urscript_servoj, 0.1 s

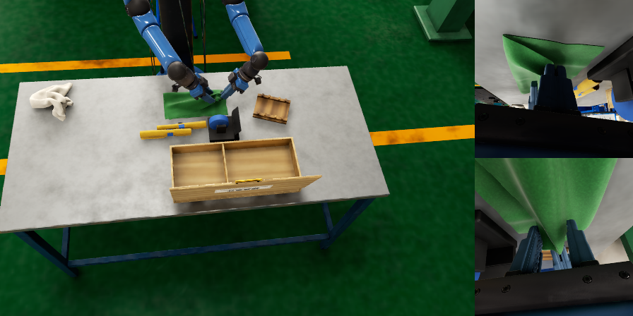R joints -23 14 70 35 -72 -74, 483 88 907, 0 59 -81, -100 0 0, 35. L joints 11 6 80 39 -87 -106, 484 151 908, 11 -62 -78, 99 0 14, 2. Torso joints 836. Base. Camera 1534 -88 2312, -46 15 -88, 18 98 8
servoj([-0.4046, 0.2511, 1.2135, 0.6078, -1.2491, -1.2977]) # right
rq_move(161) # right
servoj([0.1896, 0.0979, 1.3991, 0.6772, -1.5212, -1.8538]) # left
rq_move(249) # left
set_torso([0.836])
set_base([0.000, 0.000, 0.0000])

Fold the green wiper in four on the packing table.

servoj([-0.4054, 0.2523, 1.2096, 0.6083, -1.2469, -1.2985]) # right
rq_move(169) # right
rq_move(255) # left
set_base([0.000, 0.000, 0.0003])
